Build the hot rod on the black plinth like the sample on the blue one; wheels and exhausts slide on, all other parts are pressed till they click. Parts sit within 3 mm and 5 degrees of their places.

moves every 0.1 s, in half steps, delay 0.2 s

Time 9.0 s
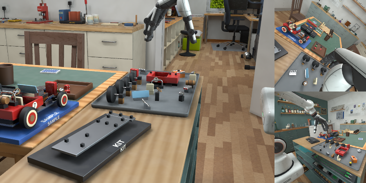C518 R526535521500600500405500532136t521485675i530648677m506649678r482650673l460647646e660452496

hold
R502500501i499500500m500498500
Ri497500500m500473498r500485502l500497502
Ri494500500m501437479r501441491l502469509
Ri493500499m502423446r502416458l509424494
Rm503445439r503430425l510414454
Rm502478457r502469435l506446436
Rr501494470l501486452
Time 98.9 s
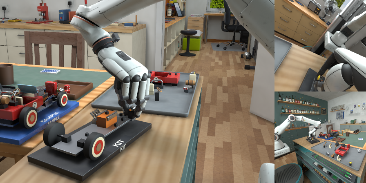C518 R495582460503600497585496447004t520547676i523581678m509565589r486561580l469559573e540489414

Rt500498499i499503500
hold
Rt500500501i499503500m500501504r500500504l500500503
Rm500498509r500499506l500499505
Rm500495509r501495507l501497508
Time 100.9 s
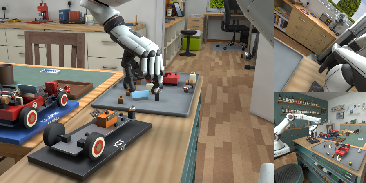C518 R504568476502600498595497469030t521531677i522602678m508562606r486557594l470555584e545485415

R560502597504456501500
R560502597504456501500
R560506597504454501500
R558506597504456501500
R560506597504456501500
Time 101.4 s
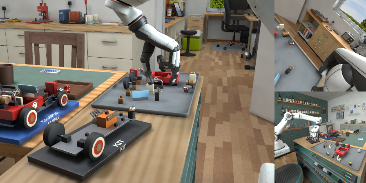C518 R522569506501600498599499514030t521531677i522602678m508562606r486557594l470555584e555482419

R560508597504456501500
R560508597506456502500
R559510595506456502500
R558510597506456502500
R553510588503460503500
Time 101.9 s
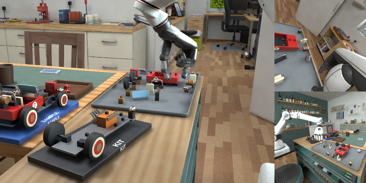C518 R538571533501600498584500553030t521531677i522602678m508562606r486557594l470555584e563482425

R546512574503466503500
R535512557506474502500
R524512538506484502500
R511510520504492501500
R503504508504496501500
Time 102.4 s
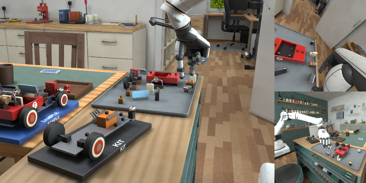C518 R551575553500600498563501577030t521531677i522602678m508562606r486557594l470555585e570485432

hold
hold
hold
hold
hold
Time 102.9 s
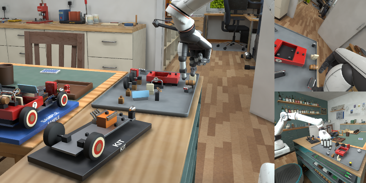C518 R552576555500600499561501579030t521531677i522602678m508562606r486557594l470555584e570485432

hold
R500498496
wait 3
R501508498
R501520498
R501530498
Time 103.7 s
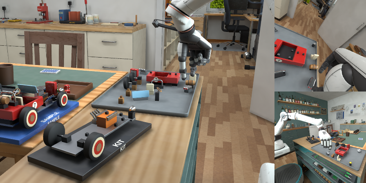C518 R551576555500600500561501579030t521531677i522602678m508562606r486557594l470555584e570485432

R501530498501500498500
R501532498
R501530498
R501524498
R501518498
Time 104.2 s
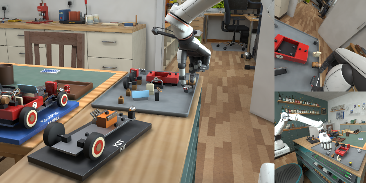C518 R551584555500600499561500579030t521531677i522602678m508562606r486557594l470555584e569487433

R501512498
R501508498
hold
hold
Rt500503500i500497500
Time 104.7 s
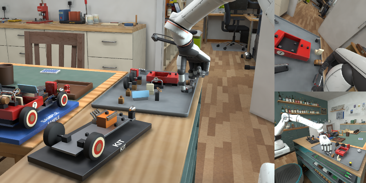C518 R551589555500600500561500579030t521531677i522602678m508562606r486557594l470555584e569489435

Rt500505500i500495500
Rt500505500i500495500
Rt500504500i500495500
Rt500504500i500495500
Rt500504500i500495500
Rt500499500i500498500
